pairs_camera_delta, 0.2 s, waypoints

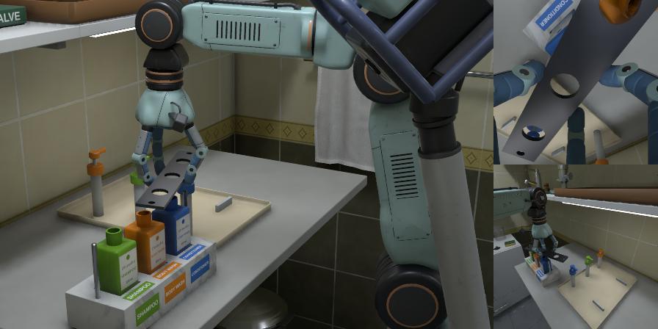R -135 16 1167, -3 94 34, -99 -8 13, 51, tips 0 -39 147, 27 16 145, -26 15 146. Base. Camera 1428, 0 -95 -32

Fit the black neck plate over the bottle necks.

position x=-20 y=+19 z=-39 rotation rx=-1.0 ry=+10.1 rz=+2.9 grip=-16 thumb thumb_x=+0 thumb_y=+19 thumb_z=-5 index index_x=-3 index_y=-12 index_z=-3 middle middle_x=+4 middle_y=-11 middle_z=-2 | base forward=+0 left=+0 turn_left=+0.0
